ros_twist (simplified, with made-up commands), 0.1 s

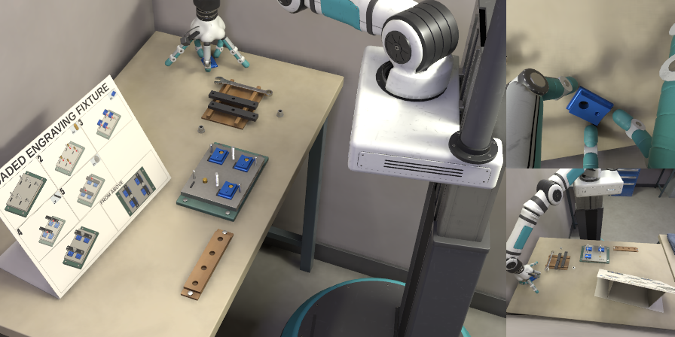R 607 -475 15, 1 0 -100, 18 -98 0, 57, tips 0 -37 146, 113 -36 130, 21 30 146, -21 30 146, -109 -35 133. Base. Camera 157 1304 1364, 13 -70 -70, -98 -18 1

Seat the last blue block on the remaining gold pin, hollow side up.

twist: {linear: {x: 0.000, y: 0.000, z: 0.000}, angular: {x: 0.00, y: 0.00, z: 0.00}}
gripper: {position: 0.055}
thumb: {thumb_x: 0.000, thumb_y: 0.019, thumb_z: 0.000}
index: {index_x: 0.000, index_y: 0.000, index_z: 0.000}
middle: {middle_x: -0.008, middle_y: -0.014, middle_z: 0.000}
ring: {ring_x: 0.012, ring_y: -0.027, ring_z: -0.001}
little: {little_x: 0.000, little_y: 0.000, little_z: 0.000}
cmd_vel: {linear: {x: 0.000, y: 0.000}, angular: {z: 0.00}}
